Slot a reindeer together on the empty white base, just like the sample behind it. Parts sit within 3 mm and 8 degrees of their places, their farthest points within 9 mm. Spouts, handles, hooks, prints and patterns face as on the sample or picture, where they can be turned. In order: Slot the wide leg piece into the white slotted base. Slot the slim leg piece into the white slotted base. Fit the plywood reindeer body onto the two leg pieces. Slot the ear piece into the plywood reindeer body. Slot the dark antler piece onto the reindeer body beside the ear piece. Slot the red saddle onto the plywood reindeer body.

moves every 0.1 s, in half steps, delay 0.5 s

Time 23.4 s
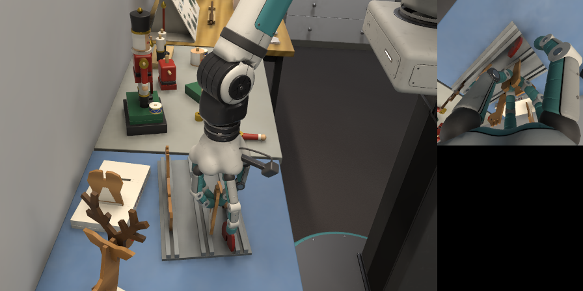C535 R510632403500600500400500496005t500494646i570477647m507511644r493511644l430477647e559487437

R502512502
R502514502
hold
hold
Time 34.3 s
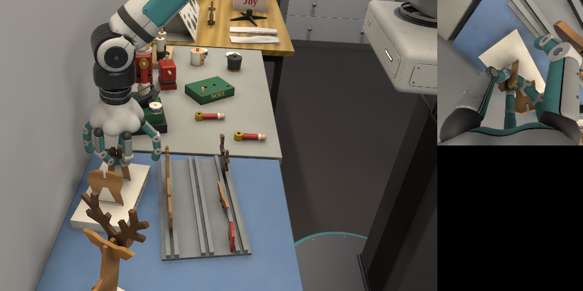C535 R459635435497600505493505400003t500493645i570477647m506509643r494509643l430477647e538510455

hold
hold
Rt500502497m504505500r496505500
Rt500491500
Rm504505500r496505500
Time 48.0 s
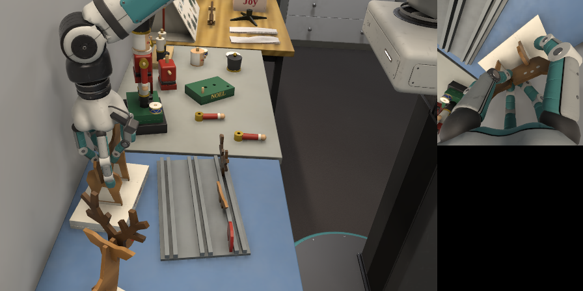C535 R456627425509599505401509512005t500495646i570477647m506511644r493511644l430477647e537518451

R504516500
R504510500
R504510501500500502500
R504510501
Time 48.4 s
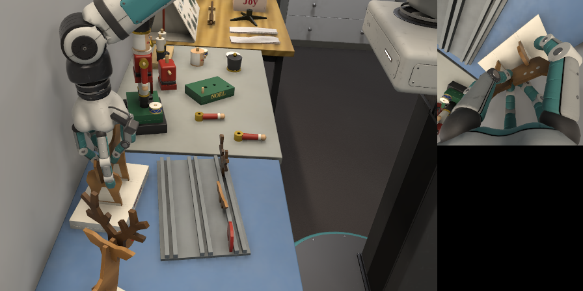C535 R456628425509599505401508512004t500495646i570477647m506511644r493511644l430477647e536518451

R506512501
hold
hold
hold
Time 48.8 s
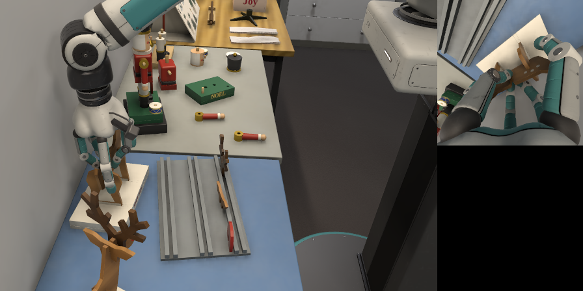C535 R456631425509599505401508512005t500495646i570477647m506511644r493511644l430477647e536520451

R504504501
R502498502
R502498502
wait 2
Rt500491500m504505500r496505500
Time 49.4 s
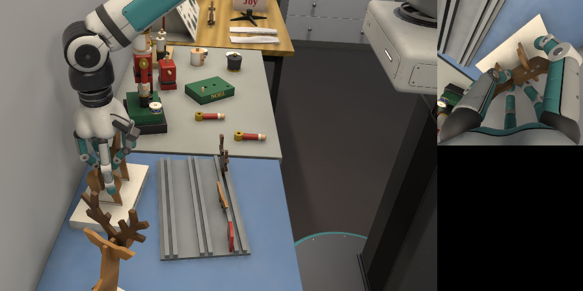C535 R456631425508600505401507512004t500495646i570477647m506511644r493511644l430477647e536520451

hold
Rt500491500m504505500r496505500
Rt500490501m504505500r496505500
Rt500495501m503504502r497503502
Rm502501502r499501502
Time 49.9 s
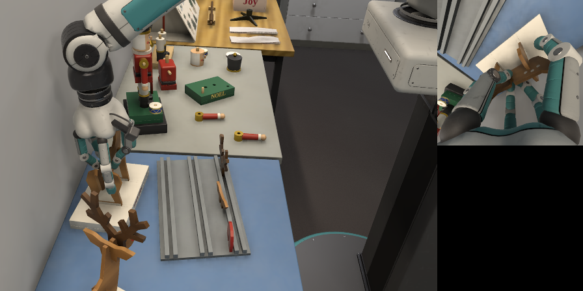C535 R456631425509600505401508512004t500495646i570477647m506511644r493511644l430477647e536520451

Rr500499502
Rm500498501
hold
Rm500499501
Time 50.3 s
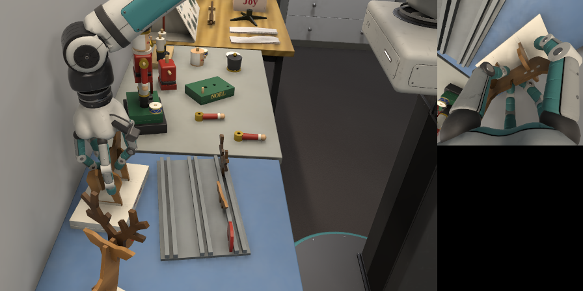C535 R456631425509600505401508512020t500484646i570477647m510516644r489516644l430477647e536520451

hold
Rr500500501
R502496502
R502490502
R502478502
R502460500
R508446499
R528438497
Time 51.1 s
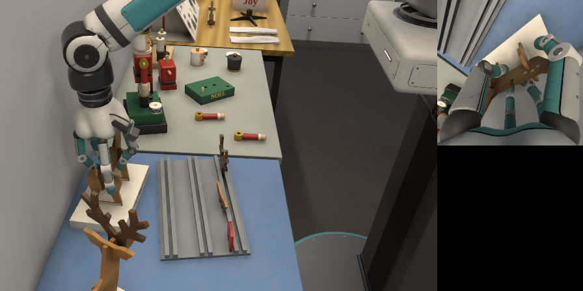C535 R456631425509600505401508512024t500482646i570477647m512517647r488517646l430477647e536520451

R552442498500498500500
R562460498498486500500
R562480498496470499500
R554494499496450499500
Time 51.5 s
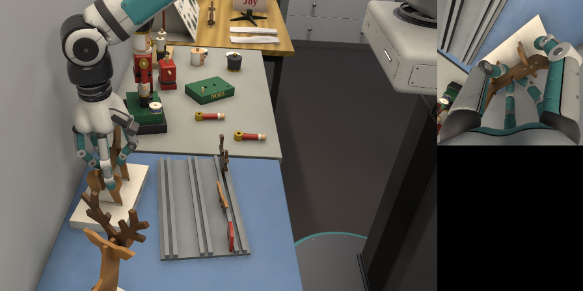C535 R456627425509600505401508512024t500482646i570477647m512516647r488517647l430477647e537517451

R544498501496434499500
R538502501494428499500
R536504502494426497500
R536504502494426499500
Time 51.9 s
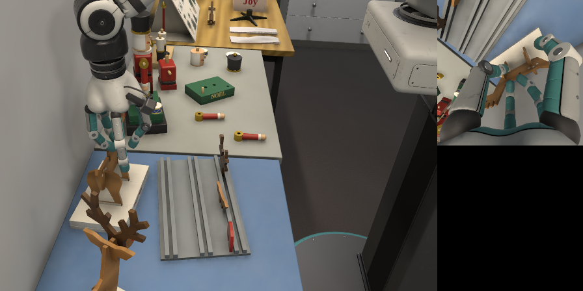C535 R465616424508600505401507508024t500482646i570477647m512516647r488517647l430477647e543501451

R536504500494426499500
R538504499494426499500
R536506500496428499500
R536508502496428500500
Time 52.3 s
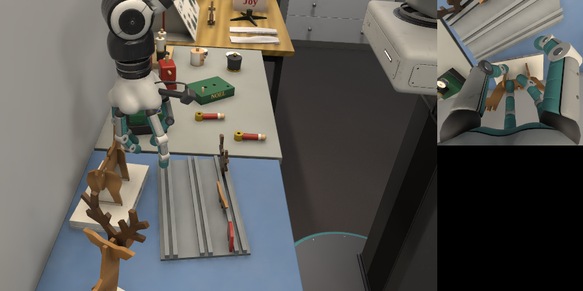C535 R475616424507600504407508464024t500482646i570477647m512516647r488517647l430477647e547493451

R536508502496426500500
R534508502496426500500
R534510502496426499500
R534510500496426499500
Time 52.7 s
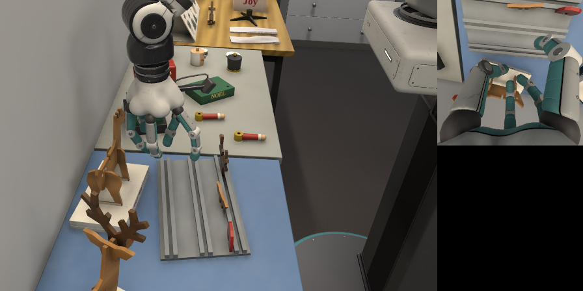C535 R482617423506600503440506420024t500482646i570477647m512516647r488517647l430477647e551488451

R534510500496426500500
R534512502496426500500
R534514502496426500500
R534514500496428500500
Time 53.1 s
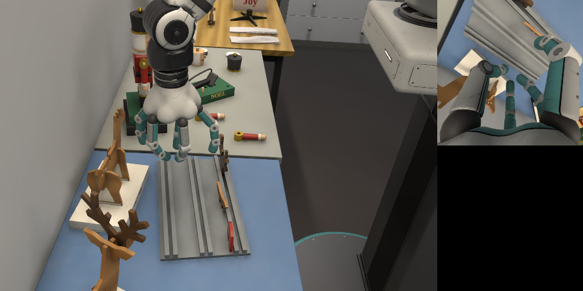C535 R489619423504600503490503401024t500482646i570477647m512516647r488517647l430477647e553485450

R534514500496428502500
R532514502498426502500
R532516502498426502500
R530518500498426500500
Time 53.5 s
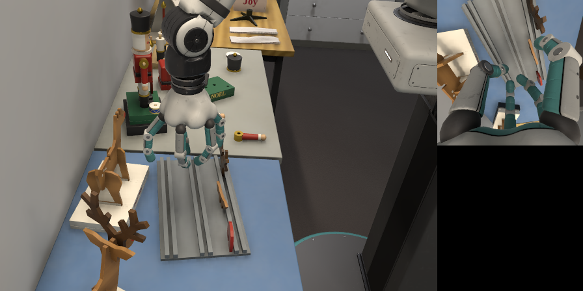C535 R496622423503600502544500410024t500482646i570477647m512516647r488517647l430477647e556483450

R530520500498426500500
R530524500498426502500
R531528502498432502500
R527534503500452502500
